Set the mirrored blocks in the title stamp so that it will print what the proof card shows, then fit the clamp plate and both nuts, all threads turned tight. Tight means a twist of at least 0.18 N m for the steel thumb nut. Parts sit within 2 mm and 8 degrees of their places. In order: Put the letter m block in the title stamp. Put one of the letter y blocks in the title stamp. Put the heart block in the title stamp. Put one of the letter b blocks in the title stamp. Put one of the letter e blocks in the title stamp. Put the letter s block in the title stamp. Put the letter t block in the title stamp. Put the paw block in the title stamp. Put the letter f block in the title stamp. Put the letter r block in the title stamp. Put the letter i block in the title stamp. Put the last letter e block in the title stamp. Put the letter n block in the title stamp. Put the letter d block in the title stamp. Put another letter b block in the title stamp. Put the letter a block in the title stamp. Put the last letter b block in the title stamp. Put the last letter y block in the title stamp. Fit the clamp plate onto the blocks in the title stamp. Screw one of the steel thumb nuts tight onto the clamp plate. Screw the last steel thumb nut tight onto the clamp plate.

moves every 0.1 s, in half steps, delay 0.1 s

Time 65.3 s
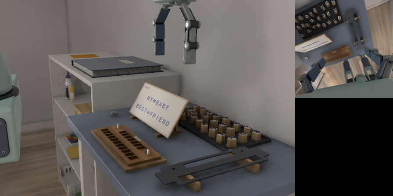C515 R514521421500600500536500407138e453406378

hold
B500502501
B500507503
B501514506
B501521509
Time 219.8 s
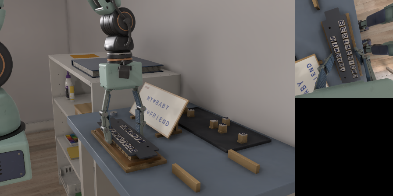C515 R486571435505600491410500456075e435433413

hold
R501502498
R500504500
R500506500
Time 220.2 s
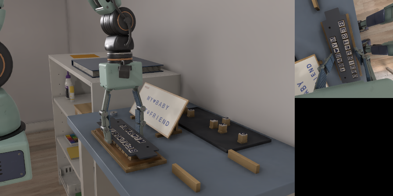C515 R486571435505600491410500456074e435433413

R500508500
hold
R498506499
R498506499
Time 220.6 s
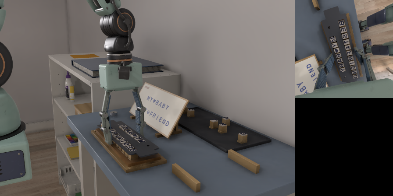C515 R486572435505599491410501456075e436433414

hold
hold
R498502499
R498500499500500500510
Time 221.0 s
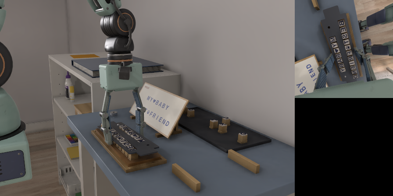C515 R486572435505600491410500456074e436433414

hold
hold
hold
hold
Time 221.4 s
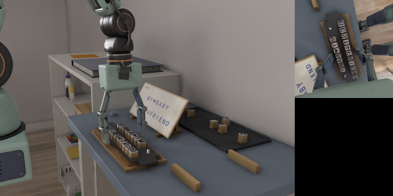C515 R486572435505600491410501456085e435433414

R500494500
R500490500
R502492501
hold
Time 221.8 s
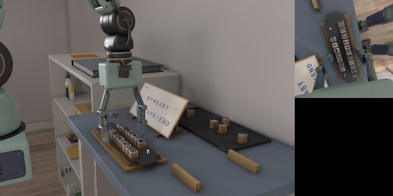C515 R486570435505600491410501456085e435433413

hold
hold
R501464503501490503460
R503428509501478503460
R512412529499458504460
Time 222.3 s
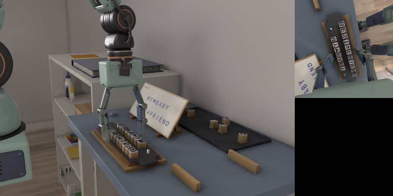C515 R486565435504600492413500451080e430432409

R522418553498438506461
R531432576498430506500
R535448588500428507500
R537462599500428507500
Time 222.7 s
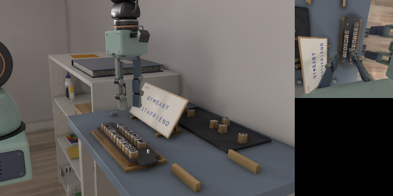C515 R491549447504600493442497419036e430432410

R539474603500428507500
R539482603501428506500
R539490603502430504500
R541496604502428504500e562532548
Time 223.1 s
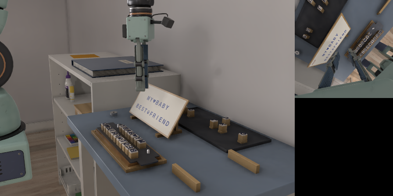C515 R499543469502600494493494400036e441436421

R541502604502428504500
R541506604502428504500
R540512606503430502500
R541518601503430502500
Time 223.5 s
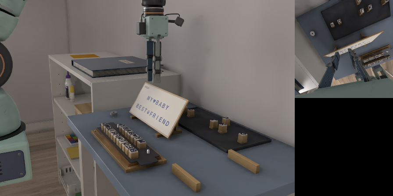C515 R507543492501600495545495411036e455447434

R540524599503430502500
R538534598503430502500
R537544596504428501500
R536558591504428501500
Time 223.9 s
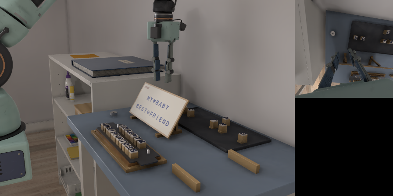C515 R515549514500600497584498445036e468464447

R529568579504430501500
R521574555503442499500
R512570532504456498500
R506548513504476498500
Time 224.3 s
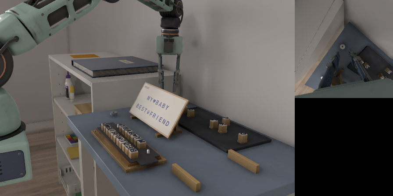C515 R521564528500600498599500489036e474481457

R502526504
R502510501
R500504500500500500500
hold
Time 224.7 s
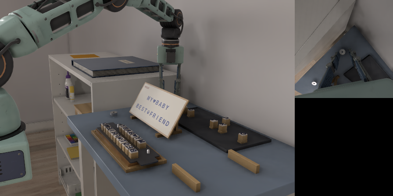C515 R521569529500600499600500496036e475483457

hold
R494502501500502500500
R489504502500504500500
R492508502
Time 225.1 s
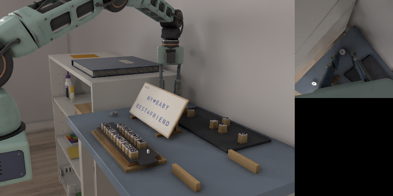C515 R521570529500600499600500496036e474482457

R497512501
R500518500
R500518500
R500514500
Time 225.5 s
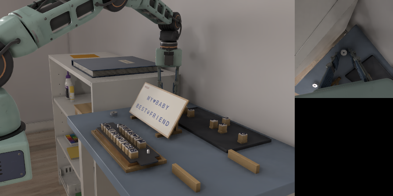C515 R520572530500600499600500495036e474483458

R500508500
hold
hold
R500500500500500500478
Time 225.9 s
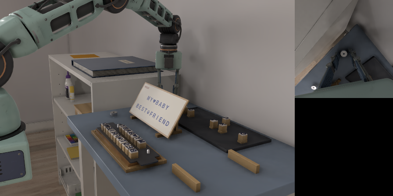C515 R520574530500600499600500495036e475484458

hold
hold
hold
hold
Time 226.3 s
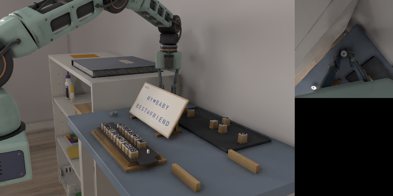C515 R520574530500600499600500495024e475484458

hold
R500494500
R499466497500494500500
R498434492500488500500
R496416471500480500500
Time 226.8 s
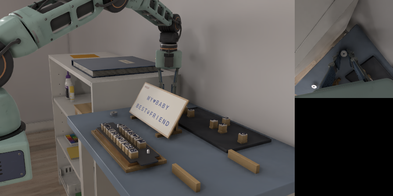C515 R520569529500600499600500498024e474480456

R493416450500474500500
R489426430500472500500
R486438416499470502500
R484454408499470502500
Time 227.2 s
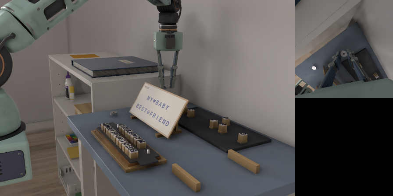C515 R518552517501600500599499517024e471463443

R483462402499470502500
R483468400499470502500
R483474400499470502500
R482482397499470502500
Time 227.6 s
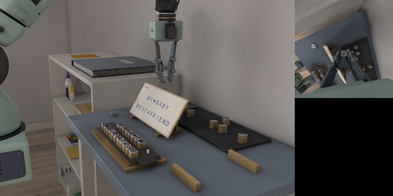C515 R515545496501600500592499539024e464448425

R482486397497472501500
R482490397499472502500
R482494397499470502500
R483498395499470502500
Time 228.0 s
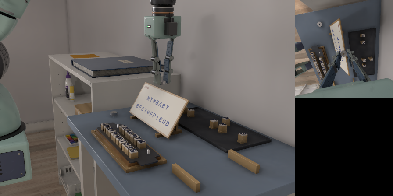C515 R511542474501600500581499558024e454439412

R484502398497470501500
R484506398497470501500
R482510397499470502500
R482514397500472500500
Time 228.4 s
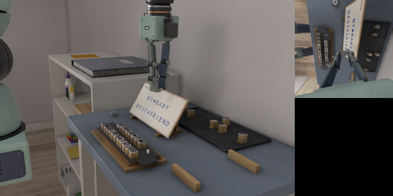C515 R507543451500600500566500575024e443434403

R484518398498472499500
R484526401497470501500
R485534403497470501500
R485548411500470500500
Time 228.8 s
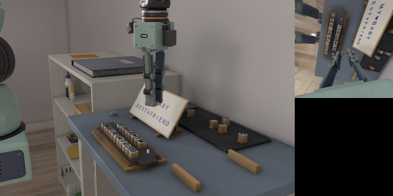C515 R504548429500600500548500588024e435432400

R486560423500470500500
R492568451497480501500
R494564479497490501500
R498544496498496499500
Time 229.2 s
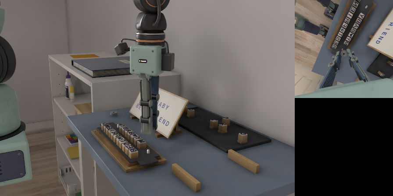C515 R502562415499600500532500595024e441434397

R500524500
hold
R500502500
hold
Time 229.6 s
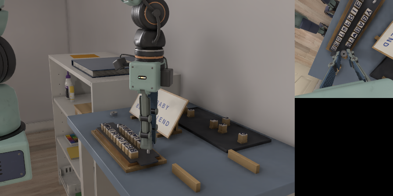C515 R502566415500600499531501595024e443434397

hold
R500504500
R498508499
R498510499
R500508500
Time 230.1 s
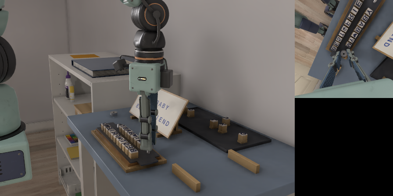C515 R501567415500600499531501595024e444434396

hold
hold
hold
R500504500
R500506500500508500500
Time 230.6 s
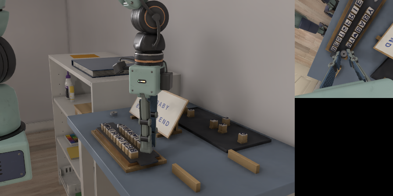C515 R502568415500600499531501595024e445435396

R500504500500546500500
R500502500500588500500
R500502500500610500500
R500502500500614500500
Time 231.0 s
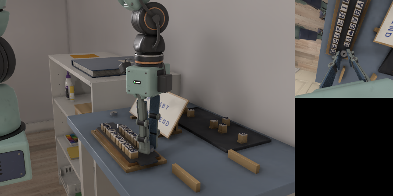C515 R502569415500600499569500573024e445435398

R500502500500614500500
R500502500500612500500
R500502500500614500500
R500502500500612500500
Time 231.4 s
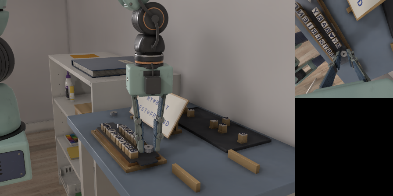C515 R501569415500600500600500496024e444435401

R500502500500610500500
R500502500500612500500
R500502500500612500500
R500502500500614500500
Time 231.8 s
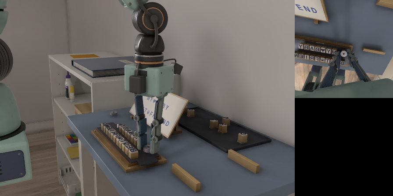C515 R501569415500600500565500424024e444435403

R500502500500614500500
R500502500500612500500
R500502500500612500500
R500502500500612500500e501500503
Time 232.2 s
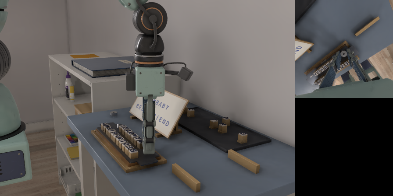C515 R501569415500600500486500401024e443435405

R500502500500612500500
R500502500500612500500
R500502500500612500500
R500502500500614500500
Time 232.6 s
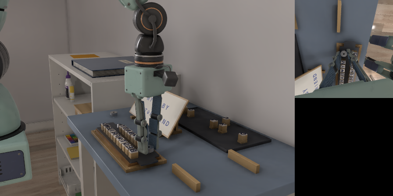C515 R501569415500600500417500445024e443435407

R500502500500612500500
R500502500500612500500
R500502500500612500500
R500502500500612500500
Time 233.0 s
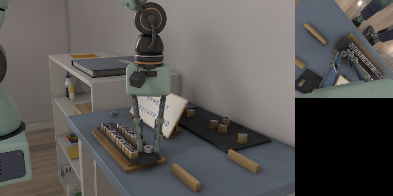C515 R501569415500600500403500524024e443435409

R500502500500614500500
R500502500500604500500
R500502500500566500500
hold
